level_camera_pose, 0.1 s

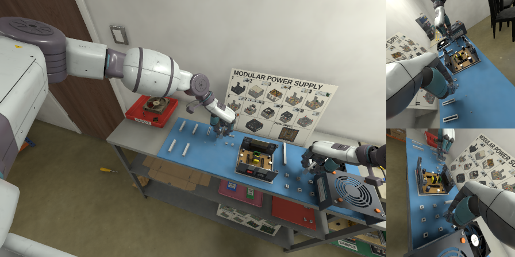R 451 579 315, -1 100 0, -52 0 86, 0, tips 22 45 153, 24 75 155, 9 56 78. L 130 574 488, 6 100 -1, -97 6 23, 0, tips 21 -45 153, 24 -73 155, 9 -55 83. Base. Head 14 48. Camera 1518, 0 75 67, 100 0 0
R613645329499600500448500586000t500500500i500500500m500500500 L532643372506600499403506523000t500500500i500500500m500500500 B500500500 E500500

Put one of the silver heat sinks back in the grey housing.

Rt500507498i501493498 L536643359506600499403506523000t502482494i503519493m500500497
